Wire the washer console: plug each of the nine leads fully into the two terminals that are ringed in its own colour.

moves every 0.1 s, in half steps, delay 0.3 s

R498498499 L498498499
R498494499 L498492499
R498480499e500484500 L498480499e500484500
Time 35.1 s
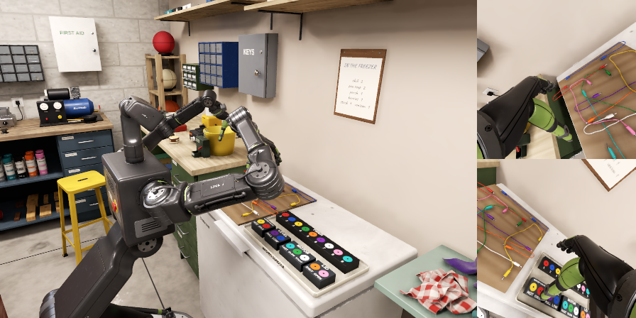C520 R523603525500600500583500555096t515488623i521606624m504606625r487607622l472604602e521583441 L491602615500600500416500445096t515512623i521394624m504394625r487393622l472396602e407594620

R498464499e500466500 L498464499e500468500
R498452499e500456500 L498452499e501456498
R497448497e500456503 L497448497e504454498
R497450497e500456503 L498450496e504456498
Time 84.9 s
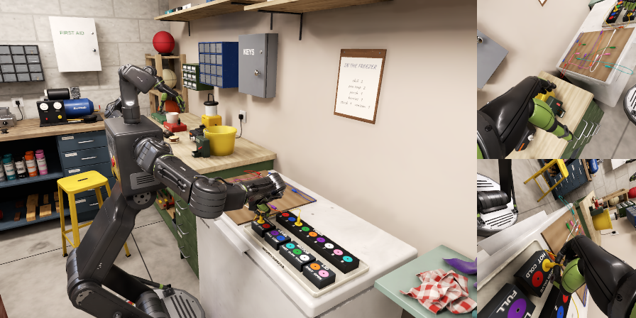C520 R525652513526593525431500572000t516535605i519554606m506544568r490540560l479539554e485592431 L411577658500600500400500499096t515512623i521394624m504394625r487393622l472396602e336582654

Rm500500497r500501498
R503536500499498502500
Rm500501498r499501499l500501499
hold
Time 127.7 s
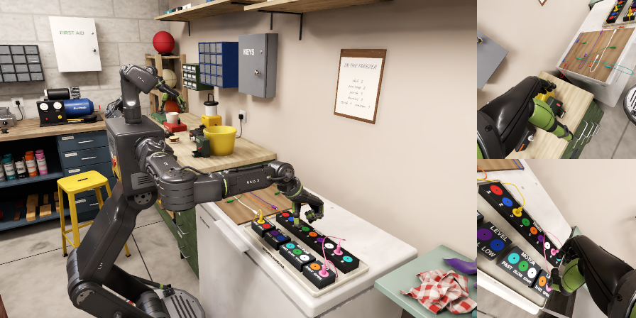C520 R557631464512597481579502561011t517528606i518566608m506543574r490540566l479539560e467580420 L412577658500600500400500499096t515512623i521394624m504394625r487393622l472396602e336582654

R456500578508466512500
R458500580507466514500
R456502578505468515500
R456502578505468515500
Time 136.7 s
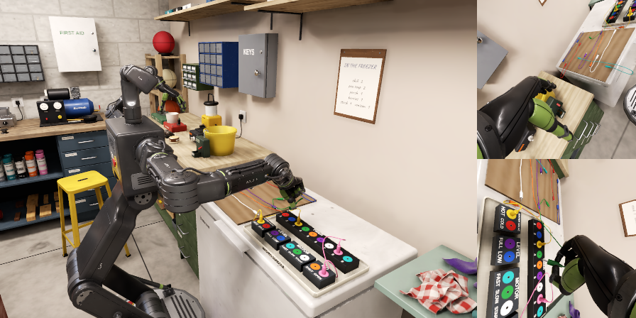C520 R553627482545589493515500599001t518535606i519556608m506545563r490543556l478542551e469582421 L412577658500600500400500499096t515512623i521394624m504394625r487393622l472396602e336583654

R514570459496508489500
R508560478498504493500
R505546488
R504528495
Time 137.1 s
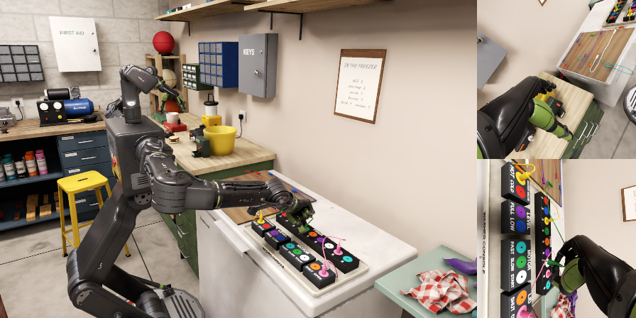C520 R559639466554583487524499597001t518535606i519556608m506545563r490543556l478542551e463581418 L412577658500600500400500499096t515512623i521394624m504394625r487393622l472396602e336583654

R501514498
hold
R499500502
hold
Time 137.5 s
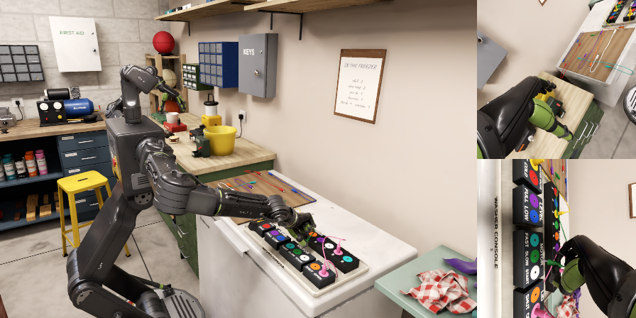C520 R561648464555582487525499597001t518535606i519556608m506545563r490543556l478542551e465582419 L412577658500600500400500499096t515512623i521394624m504394625r487393622l472396602e336583654

hold
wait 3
R500498503
hold
hold
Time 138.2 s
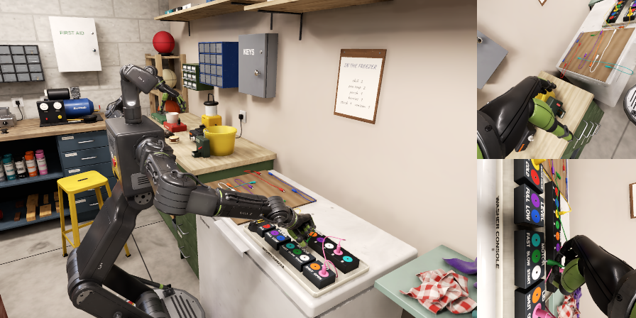C520 R561649464555582487525499597001t518535606i519556608m506545563r490543556l478542551e465583419 L412577658500600500400500499096t515512623i521394624m504394625r487393622l472396602e336583654

R490502502
R483508504
R486510504
R495508503
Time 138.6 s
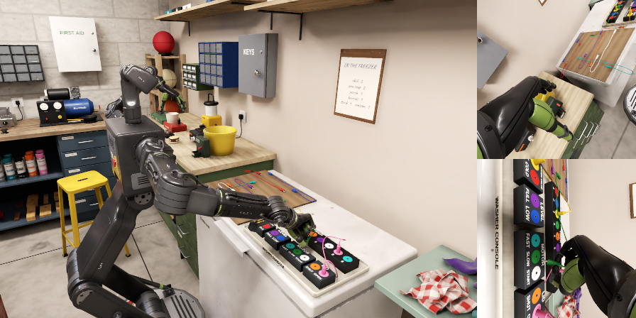C520 R560649464555582487525499597001t518535606i519556608m506545563r490543556l478542551e465583419 L412577658500600500400500499096t515512623i521394624m504394625r487393622l472396602e336583654

R503508503
R507508504
R507508504
R505508504
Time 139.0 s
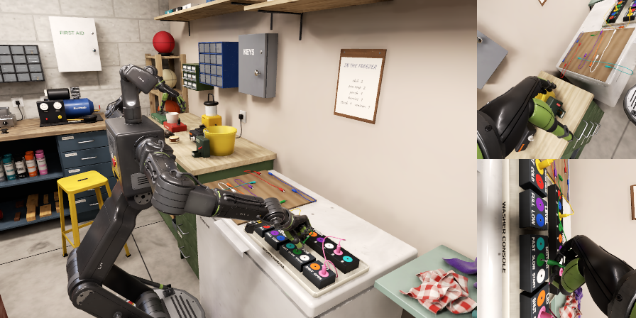C520 R558651465555582487525499597001t518535606i519556608m506545563r490543556l478542551e464582419 L412577658500600500400500499096t515512623i521394624m504394625r487393622l472396602e336583654

R500504503
R495500503
R487496502t503508496i501493496
R483496504
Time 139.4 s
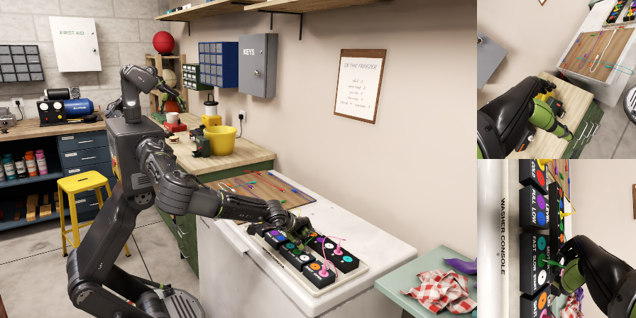C520 R559653465555582487525499597001t517535606i519556608m506545563r490543556l478542551e466583419 L412577658500600500400500499096t515512623i521394624m504394625r487393622l472396602e336583654

R482498503
R482500503
R485502503t501509496i502492495
R489504501
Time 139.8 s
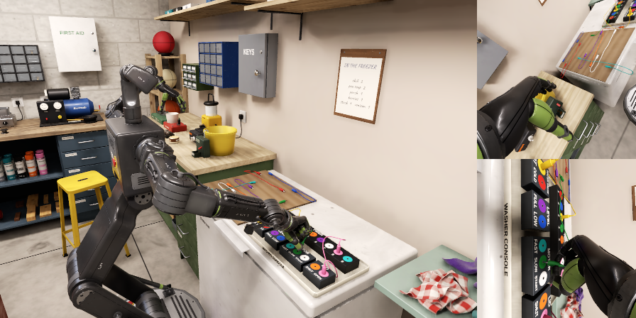C520 R557652466556582487525499597001t517534606i519556608m506545563r490543556l478542551e465582419 L412577658500600500400500499096t515512623i521394624m504394625r487393622l472396602e336583654

hold
hold
hold
hold
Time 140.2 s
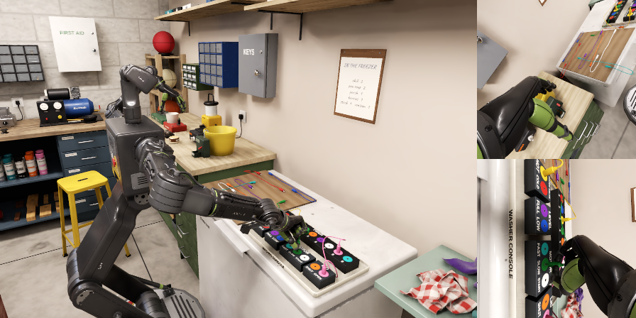C520 R554652466556582487525499597001t517535606i519556608m506545563r490543556l478542551e463581418 L412577658500600500400500499096t515512623i521394624m504394625r487393622l472396602e336583654

hold
R498502496t502510495i501490494
R497504495t502513494i502487493
R497508495t502513493i502487492
R498510496
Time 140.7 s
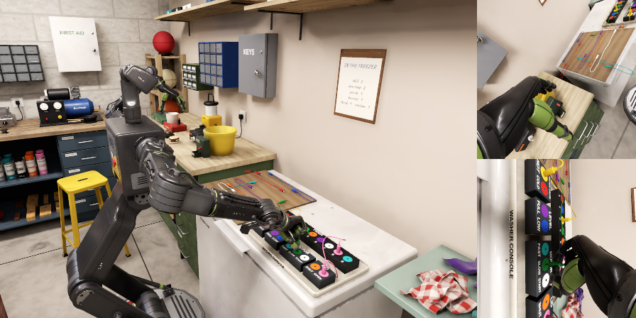C520 R554652466556582487525499597001t517535606i520556608m506545563r490543556l478542551e463581418 L412577658500600500400500499096t515512623i521394624m504394625r487393622l472396602e336583654

R500514497
R500514497
hold
hold
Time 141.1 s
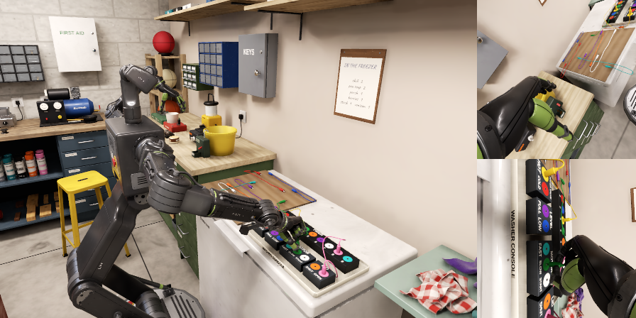C520 R554653466556582487525499597001t517535606i518556608m506545563r490543556l478542551e462581418 L411578658500600500400500499096t515512623i521394624m504394625r487393622l472396602e336583654

hold
R498506499t502512494i502488493m500500501l500500501
R500502500500500503500t502506497i501495496m500499505r500499502l501499503
R501494498501500514500t501500500i498502499m500497508r500498507l501498507
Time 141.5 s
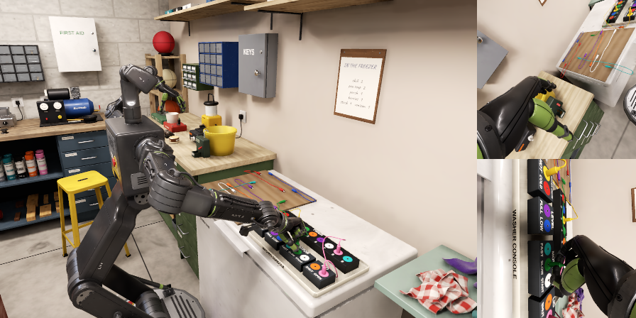C520 R554654466556582487525499597001t516535606i518556608m506545563r490543556l478542551e463581418 L411578658500600500400500499096t515512623i521394624m504394625r487393622l472396602e336583654

R505486497505500525500t502497500i495506499m500499507r500498505l500498504
R510478498508500531500t501496501i498505499m500500508r500499503l500499502
R508476499506498529500t500497501m500501507r500500502l500500502
R506484500503500518500m500501506
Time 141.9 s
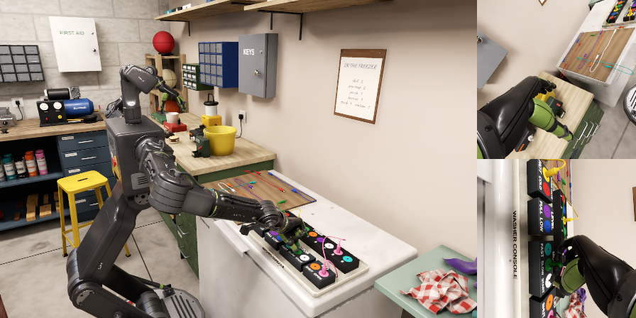C520 R554654466552584487525500597000t517535606i520557609m506544567r490541559l479540554e463581418 L412577658500600500400500499096t515512623i521394624m504394625r487393622l472396602e336583654

R503492500502500507500m499501504r500500502
R500498500r500500502l500500502
Rr500500502
Rr500500502
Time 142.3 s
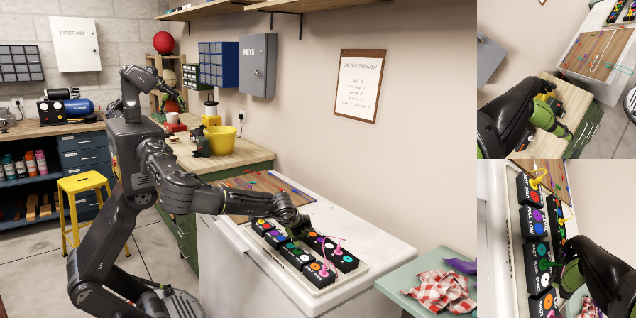C520 R555650465535593491524500597006t518532607i518562608m506544576r490541563l478539558e468583420 L412577658500600500400500499096t515512623i521394624m504394625r487393622l472396602e336583654

hold
R499498502t500505499i500495500m501500497
R500496503
Rt500504500i500495500
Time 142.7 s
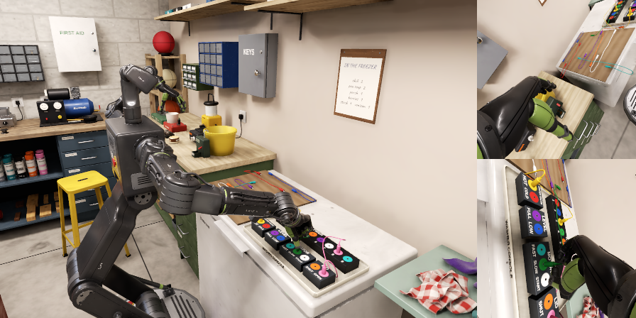C520 R555650465534594492524500597007t518531607i518562608m506544578r490541565l478539559e468583420 L412577658500600500400500499096t515512623i521394624m504394625r487393622l472396602e336583654

Ri501495500
Ri501495500
R500500500t500498500i501495500
R500502500t500496500i500495500
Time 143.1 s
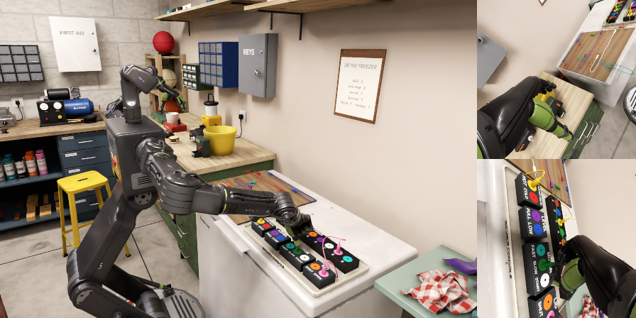C520 R555650466534594492524500597000t518536606i518558608m507544575r490541566l478539559e468583420 L412577658500600500400500499096t515512623i521394624m504394625r487393622l472396602e336583654

R500510500t500501499i500498499
R500518500t501509496i501494496m500500498r500500498l501500498
R498526499t501509497m500500497r500500497
R498534499t501505499i501497499m500500497l501500497
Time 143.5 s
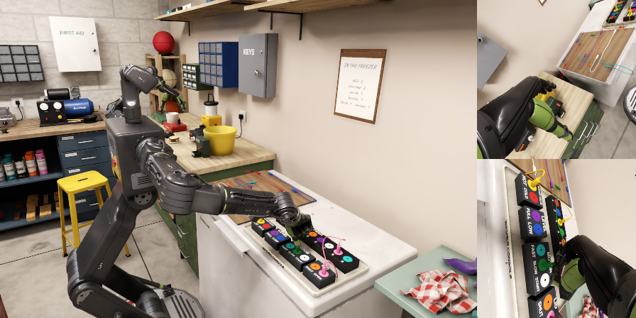C520 R555650466535593492524500597000t517535606i519552608m507544575r490541566l478539559e468583420 L412577658500600500400500499096t515512623i521394624m504394625r487393622l472396602e336583654

R498538496t501505499i501496499m500500497r500500498
R500540497
R503540497
R505536497498500506500
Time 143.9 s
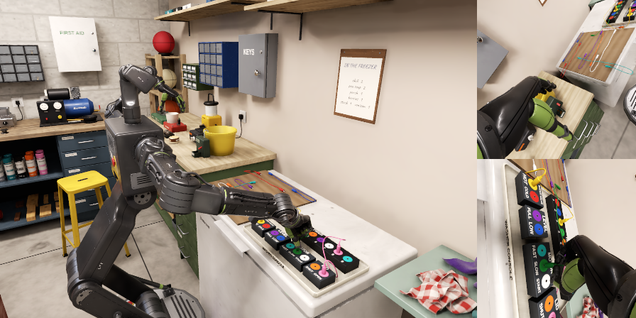C520 R555651466536593492524499597000t516535605i519553607m507544572r490540563l479540557e469583421 L411578658500600500400500499096t515512623i521394624m504394625r487393622l472396602e336583654

R503538497496500510500
R503540497496498510500
R503540497496498507500
hold
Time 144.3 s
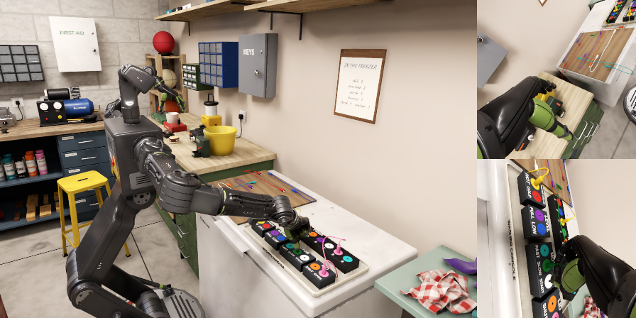C520 R554653466535593492524499597000t516536604i520554606m507544570r490540562l479539556e469584421 L411578658500600500400500499096t515512623i521394624m504394625r487393622l472396602e337582654

Rt502506499i500493499m500500499r500501499l500500499
hold
R503528497i501494499
R503508497t503501501i500500501m500499501r499500501l500500501
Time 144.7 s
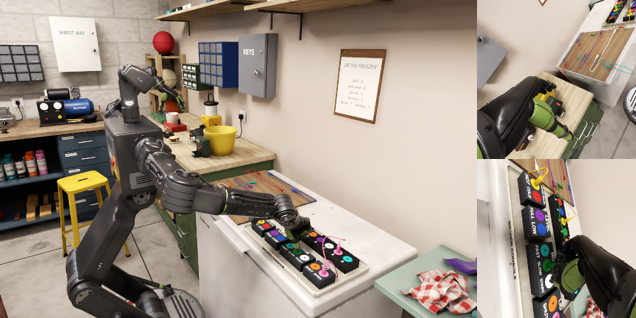C520 R554653466532594491524501597000t516536604i520554606m507544570r490540562l479540556e470584421 L411578658500600500400500499096t515512623i521394624m504394625r487393622l472396602e337582654

R503490497t502495502i499508502m499500502r500499503l500500502
R503480497t502492504i498511502m499499505r500498503
R493468502t500492502i498511501m500500502r500499503l500500502
R474460509t500496500i499505500m500500502l500500502
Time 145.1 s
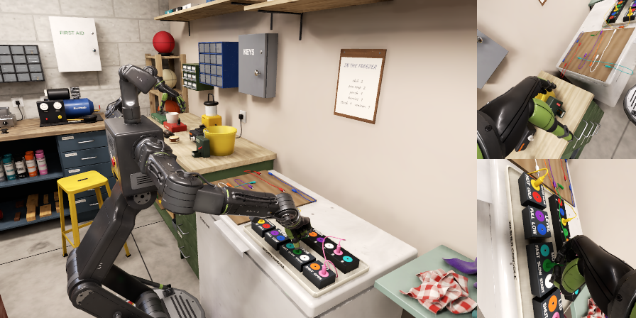C520 R554652466531595490524502597000t517536605i519554606m507544570r490541562l479540556e470584421 L412578658500600500400500499096t515512623i521394624m504394625r487393622l472396602e337583654

R461446514502506501500t500499499m500500501
R460428516503518505500
R469424518503528508500m500500501
R483442522503534508500
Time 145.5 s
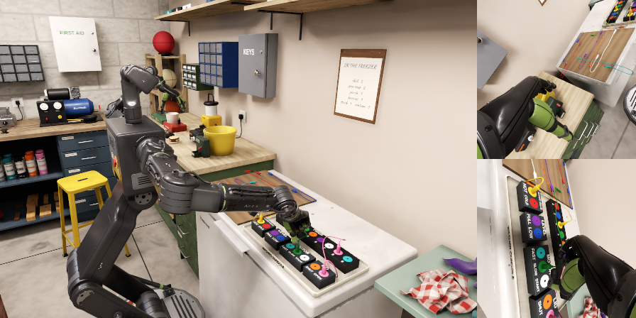C520 R551646467531595490524502597012t517528607i517566608m506544573r490540566l478539559e467582420 L412577658500600500400500499096t515512623i521394624m504394625r487393622l472396602e336583654

R494466532505536510500
R500484545508536509500
R504492556508536509500
R504496559506536508500
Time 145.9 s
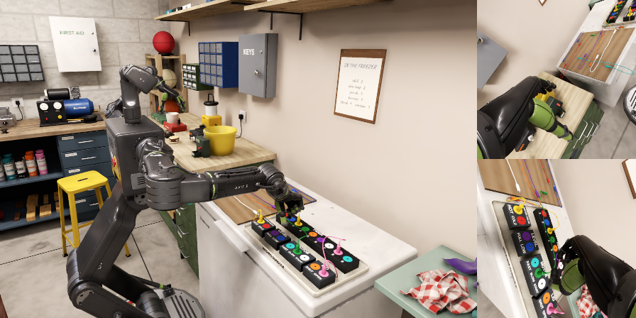C520 R545632471523596487544502590012t518528607i517566608m506543574r490540566l478539559e461579417 L411577658500600500400500499096t515512623i521394624m504394625r487393622l472396602e336583654

R504498559508536507500
R506498561509538508500
R504498559509538508500
R504498559508536507500
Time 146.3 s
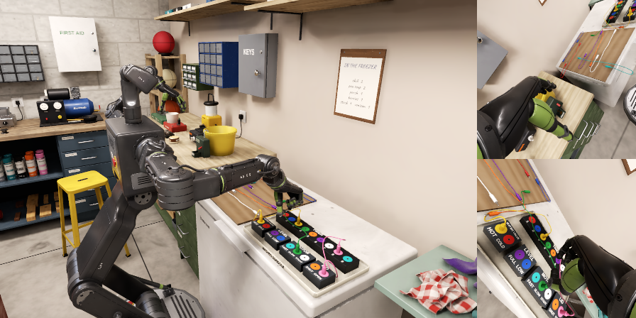C520 R545630482513598487567501575012t518528607i517566608m506543574r490540566l478539559e466580420 L412577658500600500400500499096t515512623i521394624m504394625r487393622l472396602e336583654

R504498559509536505500
R504498559510538504500
R502498559510536504500
R502498559509536502500
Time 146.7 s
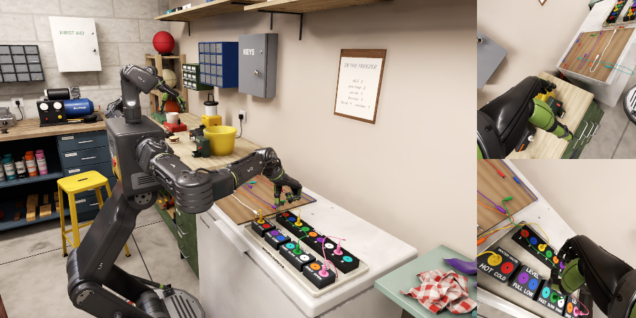C520 R546630496505599490584501554012t518528607i517566608m506543574r490540566l478539559e476584425 L412577658500600500400500499096t515512623i521394624m504394625r487393622l472396602e336583654

R503498558509536502500e550516546
R503498558510536501500
R504498556510538501500
R501500557511538502500
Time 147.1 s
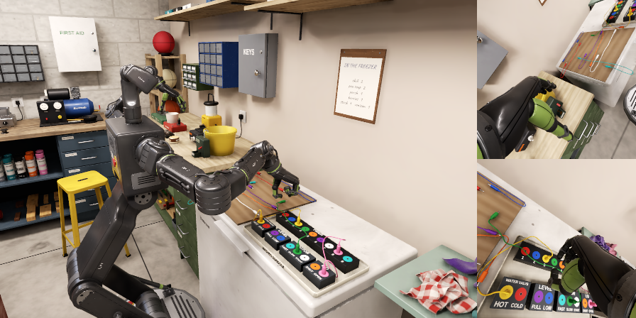C520 R546630509501600497596500528012t518528607i517566608m506543574r490540566l478539559e487590433 L412577658500600500400500499096t515512623i521394624m504394625r487393622l472396602e336583654

R501498557510536501500
R501498557510536501500
R501498557510536501500
R501498557510536501500
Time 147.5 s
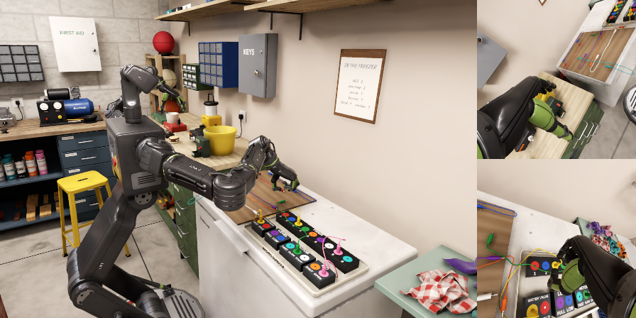C520 R547630522500600505600500501012t518528607i517566608m506543574r490540566l478539559e497593445 L412578658500600500400500499096t515512623i521394624m504394625r487393622l472396602e336582654

R501498557510536498500
R500498555508536497500
R500502552508536497500
R498512548510536495500e516508567
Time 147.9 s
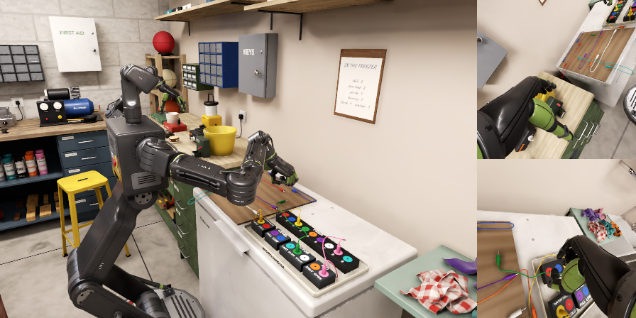C520 R548630535501599512596502474012t518528607i517566608m506543574r490540566l478539559e506597460 L412578658500600500400500499096t515512623i521394624m504394625r487393622l472396602e336582654

R499526541508536494500e510514559
R498538533508536494500
R498546527507536492500
R499550526507536492500
